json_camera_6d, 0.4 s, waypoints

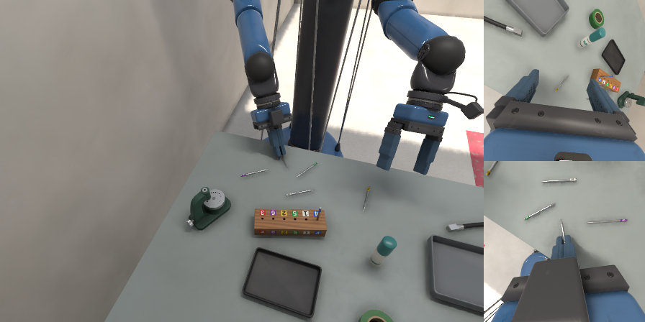R 102 -29 791, 25 93 27, -93 31 -19, 4. L 342 9 614, -19 95 25, -94 -10 -33, 94. Camera 610, -6 -64 -76
{"right": {"position": [0.102, -0.029, 0.791], "rotation": [0.258, 0.202, -0.945, -0.932, 0.308, -0.189], "gripper": 0.004}, "left": {"position": [0.342, 0.009, 0.614], "rotation": [0.291, 0.294, -0.910, -0.939, -0.096, -0.331], "gripper": 0.094}}

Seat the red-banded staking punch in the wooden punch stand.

{"right": {"position": [0.100, -0.033, 0.782], "rotation": [0.174, 0.223, -0.959, -0.952, 0.286, -0.107], "gripper": 0.000}, "left": {"position": [0.342, 0.010, 0.614], "rotation": [0.291, 0.294, -0.910, -0.939, -0.096, -0.331], "gripper": 0.094}}
